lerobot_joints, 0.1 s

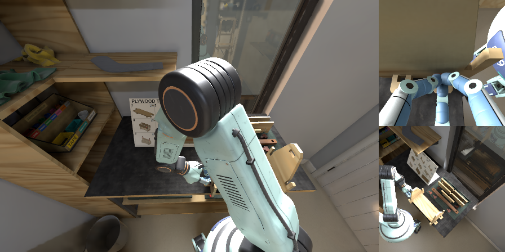R joints -27 29 130 -37 56 -70, 255 7 68, -23 -64 -73, -69 64 -34, 0, tips 0 -6 147, 7 2 147, -4 4 146. Torso joints 302. Base. Camera 44 181 696, 65 -25 -72, -37 -93 0
{"j1.pos": -26.9, "j2.pos": 29.5, "j3.pos": 130.4, "j4.pos": -37.5, "j5.pos": 56.0, "j6.pos": -69.7, "grip.pos": 0, "thumb_x.pos": 0.0, "thumb_y.pos": -6.2, "thumb_z.pos": 146.5, "index_x.pos": 6.6, "index_y.pos": 1.7, "index_z.pos": 146.6, "middle_x.pos": -4.3, "middle_y.pos": 3.7, "middle_z.pos": 146.2, "t1.pos": 302.0, "forward.pos": 0.0, "left.pos": 0.0, "turn_left.pos": 0.0}

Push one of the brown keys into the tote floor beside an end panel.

{"j1.pos": -26.1, "j2.pos": 29.5, "j3.pos": 130.5, "j4.pos": -37.5, "j5.pos": 54.9, "j6.pos": -70.7, "grip.pos": 0, "thumb_x.pos": 0.0, "thumb_y.pos": 5.7, "thumb_z.pos": 141.4, "index_x.pos": -7.5, "index_y.pos": -4.6, "index_z.pos": 139.4, "middle_x.pos": 6.9, "middle_y.pos": -3.6, "middle_z.pos": 139.0, "t1.pos": 301.6, "forward.pos": 0.0, "left.pos": 0.1, "turn_left.pos": 0.0}
